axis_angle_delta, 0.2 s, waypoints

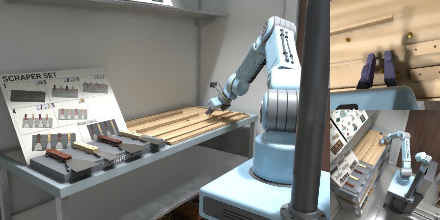R 567 -439 49, 70 1 -71, 0 -100 0, 19. Base. Camera -248 843 363, 64 -74 -20, -76 -65 0

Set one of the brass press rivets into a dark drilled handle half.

position: 0.8 1.4 1.9; rotation: 0.13 -0.35 -0.93 0.2; gripper: 1.3
